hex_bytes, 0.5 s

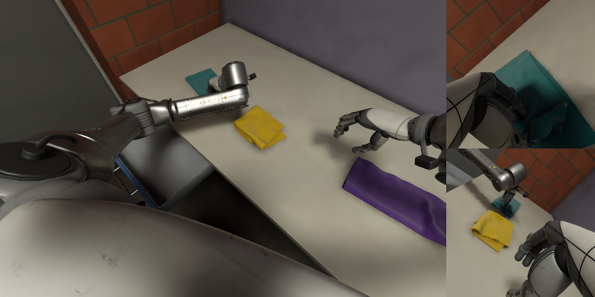R 358 444 301, -8 99 13, -53 -15 83, 45, tips 14 20 134, 25 81 135, 6 81 135, -12 82 131. L -14 590 626, -2 100 3, 56 4 -83, 26, tips 15 -31 134, 25 -73 136, 7 -74 135, -12 -72 131. Base. Head 22 58. Camera 1431, 0 85 53, 100 0 0

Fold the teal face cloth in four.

80080080080080080091A8008008008008008008008008008008008008048467F78CD8067FFFFF81F6C979A7E68AE7C68018477EB800846800800800800800800
